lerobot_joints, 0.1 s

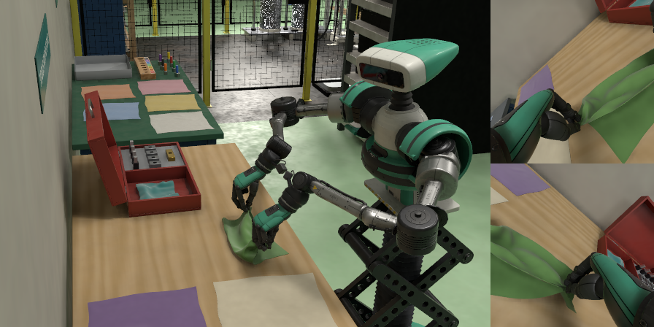R joints 82 44 -84 117 -139 82 -102, 507 -91 66, 0 -1 -100, 100 -6 0, 0, tips 12 41 126, 23 49 125, 5 53 126, -10 43 56, -22 42 51. L joints 74 52 -74 118 43 -75 63, 515 133 65, -1 -1 -100, -100 6 1, 0, tips 15 -36 126, 24 -50 125, 7 -50 126, -10 -43 56, -22 -42 51. Torso joints 229. Base. Camera 978 1469 951, -26 -87 -41, -96 28 2
{"right_j1.pos": 81.8, "right_j2.pos": 43.7, "right_j3.pos": -83.5, "right_j4.pos": 116.7, "right_j5.pos": -138.9, "right_j6.pos": 82.4, "right_j7.pos": -102.4, "right_grip.pos": 0, "right_thumb_x.pos": 12.4, "right_thumb_y.pos": 40.5, "right_thumb_z.pos": 125.7, "right_index_x.pos": 22.5, "right_index_y.pos": 48.8, "right_index_z.pos": 125.1, "right_middle_x.pos": 5.3, "right_middle_y.pos": 53.0, "right_middle_z.pos": 126.3, "right_ring_x.pos": -10.5, "right_ring_y.pos": 43.2, "right_ring_z.pos": 55.7, "right_little_x.pos": -21.9, "right_little_y.pos": 41.8, "right_little_z.pos": 50.8, "left_j1.pos": 73.5, "left_j2.pos": 52.3, "left_j3.pos": -74.0, "left_j4.pos": 117.6, "left_j5.pos": 43.2, "left_j6.pos": -74.7, "left_j7.pos": 63.2, "left_grip.pos": 0, "left_thumb_x.pos": 14.9, "left_thumb_y.pos": -35.8, "left_thumb_z.pos": 125.6, "left_index_x.pos": 24.3, "left_index_y.pos": -49.5, "left_index_z.pos": 125.5, "left_middle_x.pos": 6.5, "left_middle_y.pos": -49.6, "left_middle_z.pos": 126.5, "left_ring_x.pos": -10.2, "left_ring_y.pos": -43.1, "left_ring_z.pos": 56.1, "left_little_x.pos": -21.8, "left_little_y.pos": -41.6, "left_little_z.pos": 51.2, "t1.pos": 228.7, "forward.pos": 0.0, "left.pos": 0.0, "turn_left.pos": 0.0}

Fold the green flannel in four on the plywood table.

{"right_j1.pos": 81.3, "right_j2.pos": 44.1, "right_j3.pos": -83.9, "right_j4.pos": 117.7, "right_j5.pos": -139.6, "right_j6.pos": 82.6, "right_j7.pos": -101.6, "right_grip.pos": 0, "right_thumb_x.pos": 18.5, "right_thumb_y.pos": 76.8, "right_thumb_z.pos": 108.9, "right_index_x.pos": 18.9, "right_index_y.pos": 33.4, "right_index_z.pos": 117.6, "right_middle_x.pos": 4.9, "right_middle_y.pos": 34.8, "right_middle_z.pos": 116.0, "right_ring_x.pos": -10.7, "right_ring_y.pos": 42.9, "right_ring_z.pos": 55.6, "right_little_x.pos": -21.4, "right_little_y.pos": 41.5, "right_little_z.pos": 51.4, "left_j1.pos": 73.2, "left_j2.pos": 52.6, "left_j3.pos": -74.2, "left_j4.pos": 118.2, "left_j5.pos": 42.8, "left_j6.pos": -74.6, "left_j7.pos": 63.5, "left_grip.pos": 0, "left_thumb_x.pos": 19.1, "left_thumb_y.pos": -72.4, "left_thumb_z.pos": 107.9, "left_index_x.pos": 18.9, "left_index_y.pos": -33.6, "left_index_z.pos": 117.8, "left_middle_x.pos": 4.1, "left_middle_y.pos": -32.1, "left_middle_z.pos": 115.8, "left_ring_x.pos": -10.7, "left_ring_y.pos": -42.7, "left_ring_z.pos": 55.5, "left_little_x.pos": -21.0, "left_little_y.pos": -40.7, "left_little_z.pos": 51.9, "t1.pos": 228.7, "forward.pos": 0.0, "left.pos": 0.0, "turn_left.pos": 0.0}
